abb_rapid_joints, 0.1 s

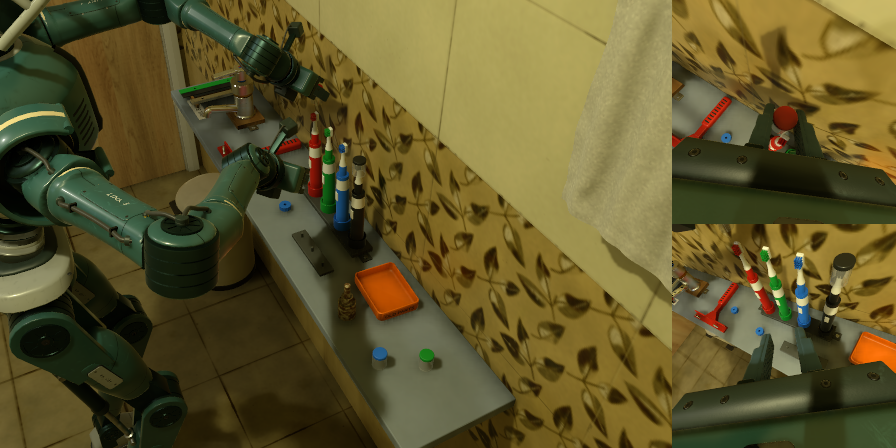R joints 113 72 -126 131 -128 30 44, 460 -191 227, 62 46 -64, 59 -81 -2, 29. L joints 95 3 -97 77 -129 89 96, 606 -5 269, 68 24 -69, 34 -94 0, 26. Torso joints 455. Camera 48 -1097 1003, 36 65 -67, 88 -48 0
T_ROB_R: MoveAbsJ [112.5,71.7,-126.4,130.7,-127.8,29.9,44.4], vmax, fine, tool0;
T_ROB_R: g_MoveTo 28.6;
T_ROB_L: MoveAbsJ [95.3,2.9,-96.7,76.7,-129.4,88.7,95.6], vmax, fine, tool0;
T_ROB_L: g_MoveTo 25.6;
Set_torso [455.1];

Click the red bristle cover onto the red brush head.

T_ROB_R: MoveAbsJ [112.5,71.8,-126.4,130.7,-127.8,29.9,44.3], vmax, fine, tool0;
T_ROB_L: MoveAbsJ [95.0,1.7,-96.8,77.0,-129.6,89.6,96.8], vmax, fine, tool0;
T_ROB_L: g_MoveTo 1.5;
